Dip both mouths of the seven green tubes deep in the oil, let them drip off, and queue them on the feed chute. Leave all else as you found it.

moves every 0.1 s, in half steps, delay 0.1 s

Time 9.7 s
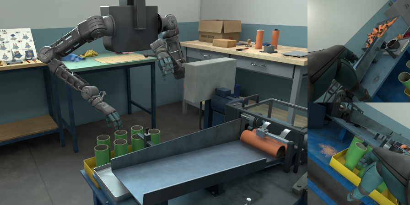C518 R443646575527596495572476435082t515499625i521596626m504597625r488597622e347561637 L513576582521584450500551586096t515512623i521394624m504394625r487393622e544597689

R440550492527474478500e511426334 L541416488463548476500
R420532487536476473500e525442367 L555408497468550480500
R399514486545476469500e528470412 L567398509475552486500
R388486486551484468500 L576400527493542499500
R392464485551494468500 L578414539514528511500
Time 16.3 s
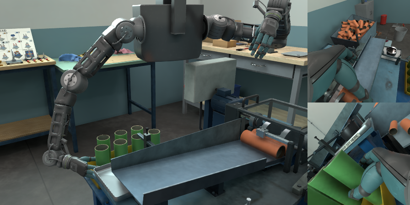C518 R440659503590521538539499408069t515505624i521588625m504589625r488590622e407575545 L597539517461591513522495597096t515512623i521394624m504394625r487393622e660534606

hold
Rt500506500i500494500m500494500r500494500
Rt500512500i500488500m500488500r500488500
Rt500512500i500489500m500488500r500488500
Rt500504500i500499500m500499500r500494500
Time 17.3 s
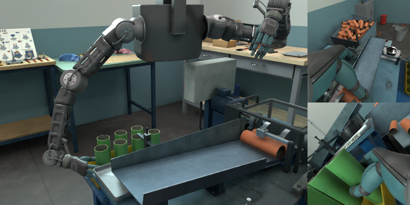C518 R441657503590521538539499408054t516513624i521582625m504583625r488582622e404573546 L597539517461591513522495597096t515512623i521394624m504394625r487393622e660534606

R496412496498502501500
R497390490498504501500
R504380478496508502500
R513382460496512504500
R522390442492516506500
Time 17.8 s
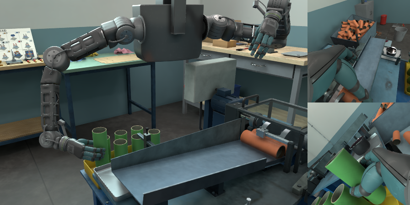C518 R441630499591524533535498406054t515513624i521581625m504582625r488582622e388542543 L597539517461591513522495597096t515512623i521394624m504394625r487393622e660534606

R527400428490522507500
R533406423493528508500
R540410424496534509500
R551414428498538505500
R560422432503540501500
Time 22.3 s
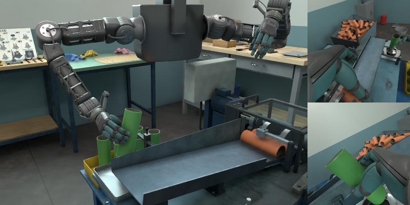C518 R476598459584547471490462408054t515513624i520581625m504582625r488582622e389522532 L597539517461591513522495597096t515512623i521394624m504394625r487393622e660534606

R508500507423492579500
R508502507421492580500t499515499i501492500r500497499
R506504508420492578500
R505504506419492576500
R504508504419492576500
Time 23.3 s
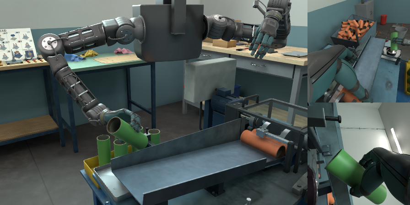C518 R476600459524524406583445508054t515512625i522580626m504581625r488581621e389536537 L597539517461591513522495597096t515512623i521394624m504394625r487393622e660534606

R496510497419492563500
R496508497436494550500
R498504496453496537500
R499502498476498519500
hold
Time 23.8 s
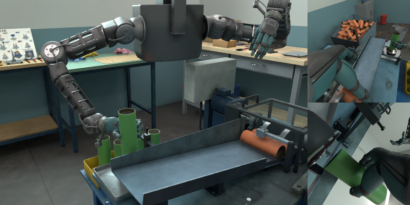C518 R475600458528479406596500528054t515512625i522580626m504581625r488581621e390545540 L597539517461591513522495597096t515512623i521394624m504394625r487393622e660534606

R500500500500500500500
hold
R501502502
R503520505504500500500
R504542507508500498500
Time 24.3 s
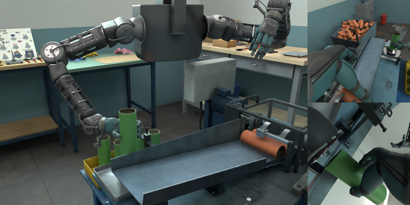C518 R475601459528479406596500528054t515512625i522580626m504581625r488581621e390546540 L597539517461591513522495598096t515512623i521394624m504394625r487393622e660534606

R504558507
R504562503t501516498m500496500
R502556499
R500544500
R500536500
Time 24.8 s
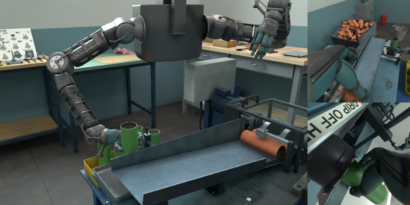C518 R476615459527481406596499528054t516512625i522581626m504582626r488581621e395558543 L597539517461591513522495598096t515512623i521394624m504394625r487393622e660534606

R500532500501500502500
R500520500
R500504500
R499476498
R497452499
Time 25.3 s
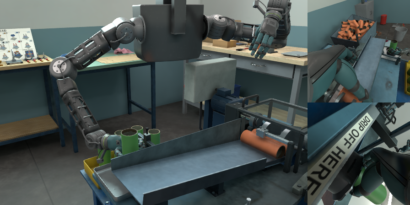C518 R476618459527482406596499528054t516513625i522581626m504582626r488581621e396560544 L597539517461591513522495597096t515512623i521394624m504394625r487393622e660534606

R497432499
R497426499
R499432498e479436481
R499444498e486444480
R502466499
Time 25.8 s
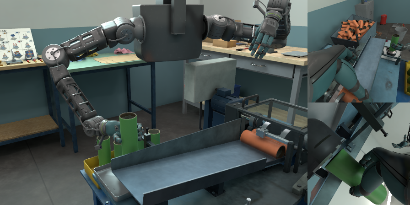C518 R476603459528482406596499528054t516513625i522581626m504582626r488581621e391548541 L597539517461591513522495598096t515512623i521394624m504394625r487393622e660534606

hold
hold
hold
hold
hold
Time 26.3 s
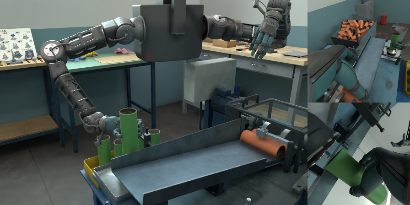C518 R476600459528482406596499528054t516513625i522581626m504582626r488581621e390543540 L597539517461591513522495598096t515512623i521394624m504394625r487393622e660534606

hold
hold
hold
hold
hold
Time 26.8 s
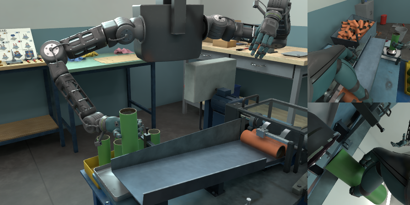C518 R476600459528482406596499528054t516513625i522581626m504582626r488581621e390543540 L597539517461591513522495597096t515512623i521394624m504394625r487393622e660534606

Rt499515498i499492499r501498500
hold
hold
hold
hold
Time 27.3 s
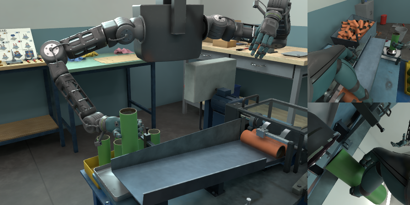C518 R476600459528482406596499528054t515513625i521581626m504582626r488582621e390544540 L597539517461591513522495597096t515512623i521394624m504394625r487393622e660534606

hold
hold
hold
hold
R516486505507490496500
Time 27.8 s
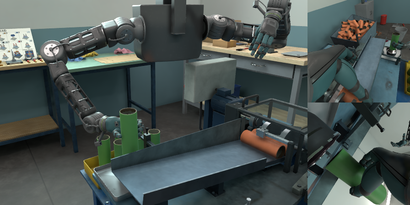C518 R476600459528482406596499528054t515513625i521581626m504582626r488582621e390544540 L597539517461591513522495597096t515512623i521394624m504394625r487393622e660534606

R538472510515478490500
R564456513524462486500
R586448515532452484500
R602446516538448486500
R610450514542448490500
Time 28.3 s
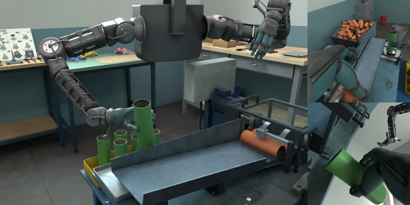C518 R492591463552495415583482552054t515513625i521581626m504582626r488581621e390540536 L597539517461591513522495597096t515512623i521394624m504394625r487393622e660534606

R617458511544450494500
R621466505543452501500
R625478500542458508500e562542427
R630488496539464516500e575528413
R631500490538472526500
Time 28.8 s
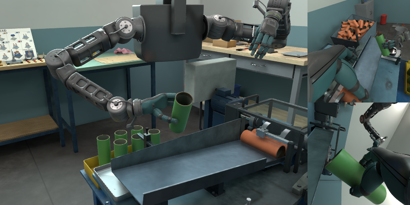C518 R524583466581521445558458570054t515512625i521581626m504582626r488581621e400551524 L597539517461591513522495597096t515512623i521394624m504394625r487393622e660534606

R629512485533478535500
R628522483530482543500
R627528486528486547500
R625532491528490551500
R624538503529496553500e651422418
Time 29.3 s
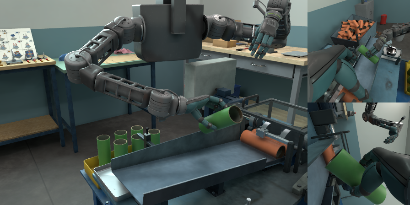C518 R558590464575559471560458568054t515512625i521581626m504582626r488581621e427549499 L597539517461591513522495597096t515512623i521394624m504394625r487393622e660534606

R616544522529502557500
R603554540525506559500
R582568553520512557500
R562584556516514550500
R539584543511512535500
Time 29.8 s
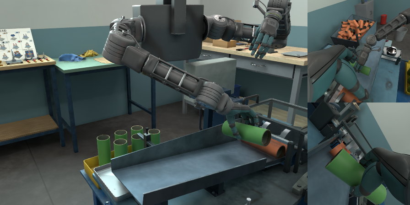C518 R584606474536592487578477558054t515512625i521581625m504582626r488582621e468529485 L597539517461591513522495597096t515512623i521394624m504394625r487393622e660534606

R522574527505506520500
R509558513503502510500
R504544507
R502534504
R501528502500502500500
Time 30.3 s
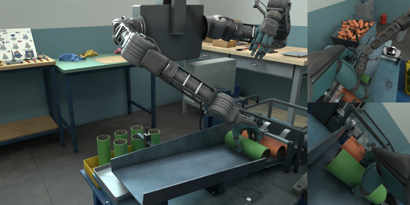C518 R588622479523597490583486554054t515512625i521581625m504582626r488582621e484532488 L597539517461591513522495597096t515512623i521394624m504394625r487393622e660534606

R500518500
Rt501515498r499498500
hold
hold
Rt502510499i500494499m500496499r500498500
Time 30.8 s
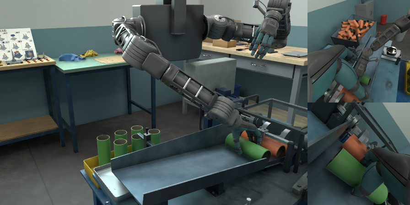C518 R589625479523597490583486553053t514513624i521581625m504582626r487582621e485534489 L597539517461591513522495598096t515512623i521394624m504394625r487393622e660534606

R496504500t501503500i500498500m500499500r500499500
R496502500t500499500i500501500m500501500r500501500
R496494500t500497500i500503500m500503500r500503500
R492470502502500499500t500495500i500505500m500505500r500505500
R484442504505500497500t500484500i500516500m500515500r500515500
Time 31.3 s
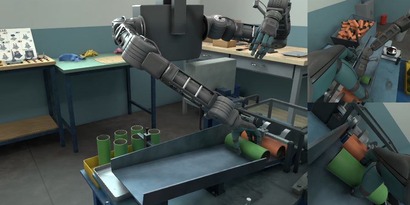C518 R588623480523597491583486553060t515510624i521584625m504585626r487585621e484533488 L597539517461591513522495597096t515512623i521394624m504394625r487393622e660534606

R460416504512500492500i500513500m500512500r500512500
R433406509518502487500t500491500i500508500
R405414516524502481500
R390428521531504478500i500499500
R381444526538506477500m500499500
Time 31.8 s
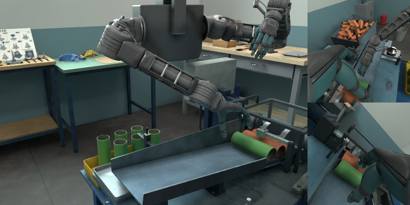C518 R570601483535593506581467548085t514497624i521597626m504597626r487597622e456526485 L597539517461591513522495598096t515512623i521394624m504394625r487393622e660534606

R377454528540508478500t501500500
R374468529541510479500
R370478531544512480500
R368490532547514481500
R368500535547516483500
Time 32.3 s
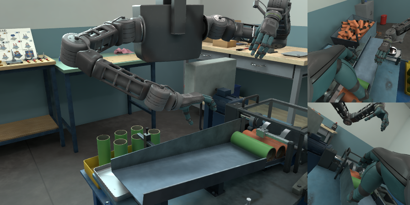C518 R541592490551580530577441526084t515497624i521596625m504596626r487597622e426532495 L597539517461591513522495598096t515512623i521394624m504394625r487393622e660534606

R368510537547520488500
R369516538547520490500
R369520538546520493500
R371524537542520495500
R373526537539518498500
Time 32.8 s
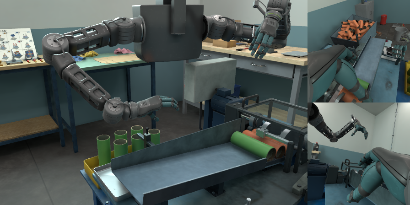C518 R504595500566557548571432483084t515497624i521596625m504596626r487597622e398533520 L597539517461591513522495598096t515512623i521394624m504394625r487393622e660534606

R374528534538518499500
R373528532534518501500
R372530535531518500500
R374532534530516503500
R376538533529516504500
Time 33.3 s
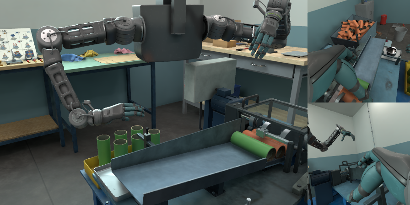C518 R471603509575542552565441452084t515497624i521596625m504596626r487597622e389527534 L597539517461591513522495598096t515512623i521394624m504394625r487393622e660534606

R377544530530514505500
R379550531530514505500
R385558530532516506500
R392570529533516508500
R403586526534514510500
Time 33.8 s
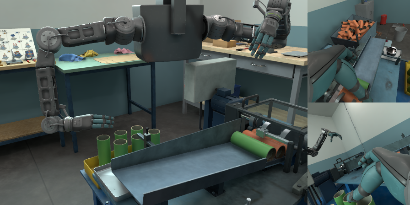C518 R440616517581531550559461429084t515497624i521596625m504596626r487597622e389530534 L597539517461591513522495598096t515512623i521394624m504394625r487393622e660534606

R418600523537512511500
R440612519537510511500
R462616517535510512500
R481602512530508510500
R493582508523506506500
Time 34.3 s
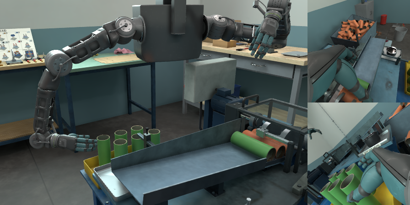C518 R425643522584523550553490416084t515497624i521596625m504596626r487597622e399555530 L597539517461591513522495597096t515512623i521394624m504394625r487393622e660534606

R502564504516504505500
R505552502512502505500
R504530500506500504500
R502512499
hold
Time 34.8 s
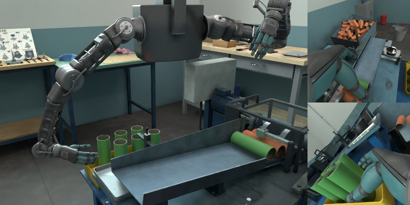C518 R425653522584520550551499414084t515497624i521596625m504596626r487597622e406567532 L597539517461591513522495597096t515512623i521394624m504394625r487393622e660534606

hold
R521512507t500505500i500495500m500496500r500495500
R545524513501502502500
R556528519m500495500r500495500
R553522521t499500500i501500500m500500499r500496500
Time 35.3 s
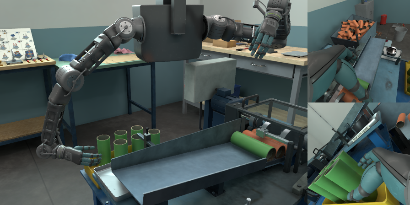C518 R432657525584521550551500414075t515502625i521591625m504592626r487592621e406568532 L597539517461591513522495597096t515512623i521394624m504394625r487393622e660534606

R541516520t500505500i500497500m500499499
R530510514t500503500i500498500m500498500
R515504508t500505500i500497500
Rt500499500i499500500m500499501
Rt500499500i499500500m500499500
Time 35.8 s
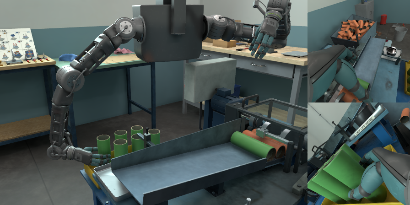C518 R439660528584521550551500414069t515506625i521589625m504590625r487590621e406568531 L597539517461591513522495597096t515512623i521394624m504394625r487393622e660534606

R500500500i500501500
Rt500505500i501494500m500494500r500494500
Rt500511500i501489500m500488500r500488500
Rt500511500i500489500m500488500r500488500
Rt500501500i500499500m500499500r500495500
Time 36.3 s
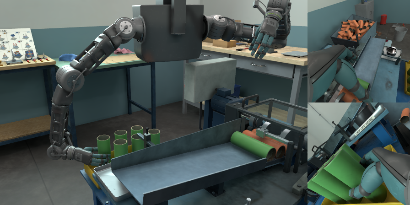C518 R439660528584521550551500414056t515510625i521581626m504581626r487581622e406568531 L597539517461591513522495597096t515512623i521394624m504394625r487393622e660534606

Rt500506500i499500500m500502500r500499500
Rt500512499i500497500m500501499r500499500
R500496500t500514498i500494499m500497499r500498500
R500472500t500512499
R497444499t500514498i500490499m500493499
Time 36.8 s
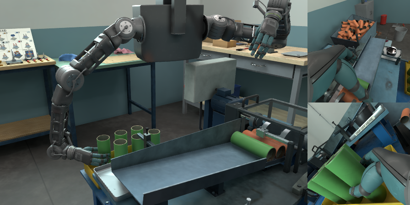C518 R439659528584521550551500414054t516512624i521581625m504582625r487581622e406567531 L597539517461591513522495597096t515512623i521394624m504394625r487393622e660534606

R493412495500504500500
R491392487497508499500r501497499
R484388468493516499500t500515498r501497499
R476396447488524499500
R471412428486534498500
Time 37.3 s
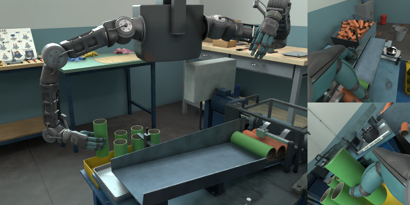C518 R437635523588523542544497410053t516512624i521579625m504580625r488580621e393543532 L597539517461591513522495598096t515512623i521394624m504394625r487393622e660534606

R472426413483542497500
R486434404484544499500
R505436402488542499500
R529434405495538498500
R548434413502532499500
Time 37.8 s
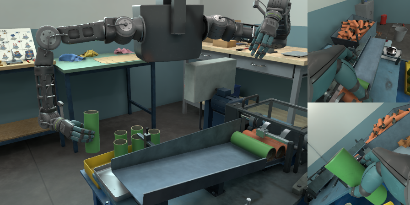C518 R434616498597525506510486402053t516512624i521579625m504580625r488580621e387525538 L597539517461591513522495598096t515512623i521394624m504394625r487393622e660534606

R568436421507524501500e488456535
R580440427509520500500
R590448429511518499500
R592460429512516496500
R593472427509514496500
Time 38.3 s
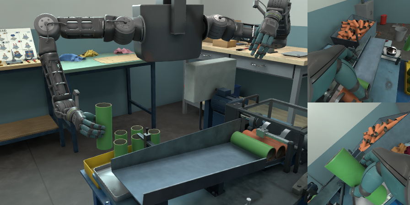C518 R456599476596525488489494401053t516512624i521579625m504580625r488580621e385516544 L597539517461591513522495597096t515512623i521394624m504394625r487393622e660534606

R590484426509512496500
R576494437506510495500
R559502448503508496500
R544508458501508497500
R533506468501506497500
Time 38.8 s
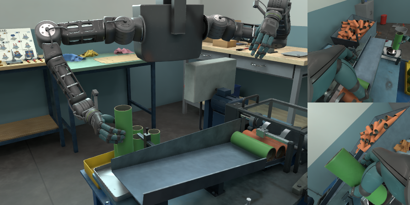C518 R473597462596522482482500402053t516512624i521579625m504580625r488580621e387523537 L597539517461591513522495597096t515512623i521394624m504394625r487393622e660534606

R518504482
R505502493
hold
hold
R501522502497500499500
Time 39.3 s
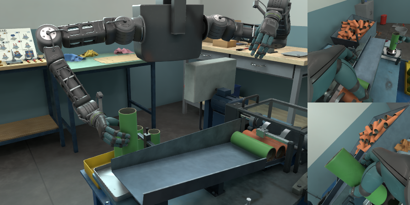C518 R477598458596521481480500402053t516512624i521579625m504580625r488580621e389527533 L597539517461591513522495597096t515512623i521394624m504394625r487393622e660534606

R500546504
R500562504497500499500
R501562502
R500554500
R500542500
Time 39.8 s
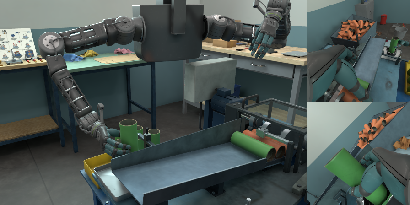C518 R477612458596520480480499402053t516512624i521579625m504580625r488580621e393535527 L597539517461591513522495598096t515512623i521394624m504394625r487393622e660534606

R498536501
R500532500
R500520500
R500502500
R497476499
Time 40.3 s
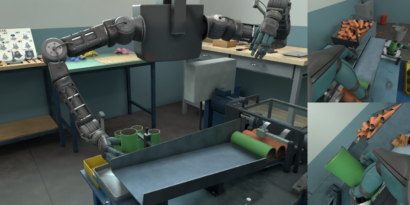C518 R477618459596520480480499402053t516512624i521579625m504580625r488580621e395539525 L597539517461591513522495597096t515512623i521394624m504394625r487393622e660534606

R499452498
R500434500
R500428500
R500432500
R501444497m501496499r499498500
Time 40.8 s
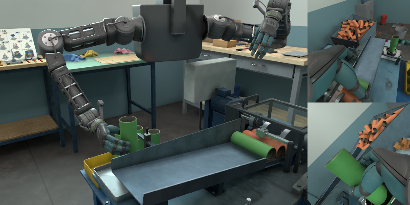C518 R477604459596520480480499402053t516512624i521579625m504580625r488580621e391532530 L597539517461591513522495597096t515512623i521394624m504394625r487393622e660534606

R502468499500500500500
hold
R500498500
hold
hold
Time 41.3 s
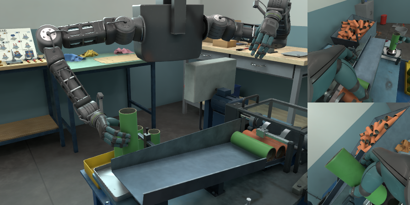C518 R477598459596520480480499402053t516512624i521579625m504580625r487580621e389527533 L597539517461591513522495598096t515512623i521394624m504394625r487393622e660534606

hold
hold
R500500500497500504500
R500498500484500517500
R501498502469498536500
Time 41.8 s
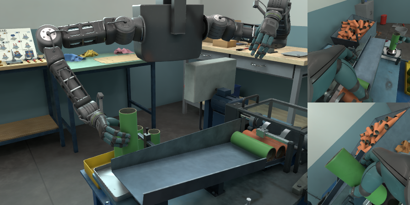C518 R477598459595522480480496402053t516512624i521579625m504580625r487580621e389527533 L597539517461591513522495598096t515512623i521394624m504394625r487393622e660534606

R504496503450496556500
R504496504436494570500
R505496506427492577500
R505498506424492580500
R505500506421492580500
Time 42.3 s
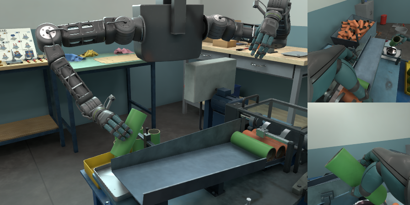C518 R477599459570558459507437423053t516512624i521579625m504580625r487580621e389526534 L597539517461591513522495597096t515512623i521394624m504394625r487393622e660534606

R506502508420492578500
R506506508419492576500
R505506506419492576500i499492499m500496500r501497500
R504508504417494575500
R502508504417494575500
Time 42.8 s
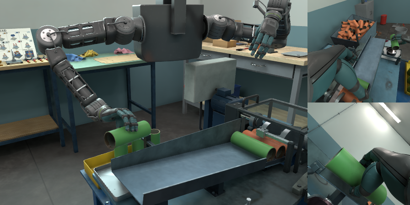C518 R477599459538553424557422474053t516512624i521579625m504581625r487580621e389528533 L597539517461591513522495597096t515512623i521394624m504394625r487393622e660534606

R502510504416492573500
R501508502417492571500e511516481
R500510500418492568500
R498506496419494563500
R497508499434494551500
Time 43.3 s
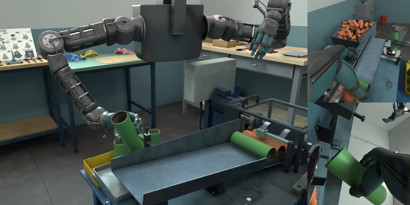C518 R476600459525497403595479525053t516512624i521579625m504580625r487580622e392534528 L597539517461591513522495598096t515512623i521394624m504394625r487393622e660534606

R497504499453496537500
R498502501477498521500
R500500500492500506500
hold
R500500500500500500500
